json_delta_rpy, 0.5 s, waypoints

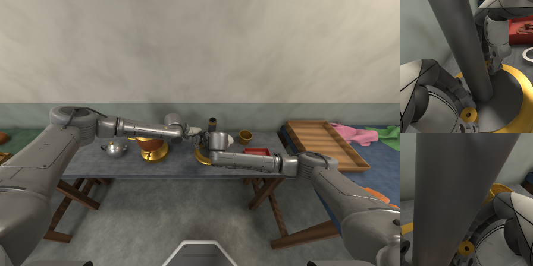R 638 -113 53, 20 18 -96, 65 -76 0, 16, tips 16 36 133, 25 66 134, 6 70 136, -11 63 131. L 639 -5 53, -21 -18 -96, -65 76 0, 16, tips 16 -36 134, 25 -68 136, 6 -67 135, -11 -63 131. Base. Head 0 46. Camera 137 0 684, 69 0 -72, 0 -100 0

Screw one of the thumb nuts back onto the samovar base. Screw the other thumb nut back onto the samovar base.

{"right": {"position": {"x": -1.7, "y": -1.5, "z": 3.2}, "rotation": {"roll": -0.3, "pitch": 0.0, "yaw": 0.8}, "grip": 0.18, "thumb": {"thumb_x": -0.2, "thumb_y": -1.9, "thumb_z": 0.1}, "index": {"index_x": 0.5, "index_y": 2.2, "index_z": 0.5}, "middle": {"middle_x": 0.1, "middle_y": 2.0, "middle_z": 0.3}, "ring": {"ring_x": 0.0, "ring_y": 1.5, "ring_z": 0.0}}, "left": {"position": {"x": -0.2, "y": 0.1, "z": 3.4}, "rotation": {"roll": 0.0, "pitch": 0.0, "yaw": 1.2}, "grip": 0.18, "thumb": {"thumb_x": 0.0, "thumb_y": 1.1, "thumb_z": 0.1}, "index": {"index_x": -0.3, "index_y": -2.1, "index_z": 0.2}, "middle": {"middle_x": -0.2, "middle_y": -2.2, "middle_z": 0.1}, "ring": {"ring_x": 0.0, "ring_y": -2.0, "ring_z": 0.0}}, "base": {"forward": 0.2, "left": 0.0, "turn_left": 0.0}}
